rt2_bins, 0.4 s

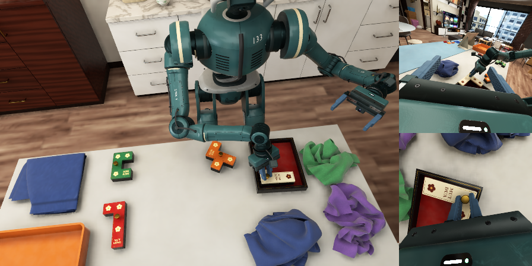R 471 66 845, 34 16 -93, 42 -91 0, 18. L 398 332 1079, 56 -83 -7, -83 -56 -2, 110. Base. Camera 905 -179 1785, -58 0 -81, 9 99 -6

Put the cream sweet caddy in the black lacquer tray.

0 130 127 121 128 128 128 235 128 128 128 128 128 128 0 128 128 128
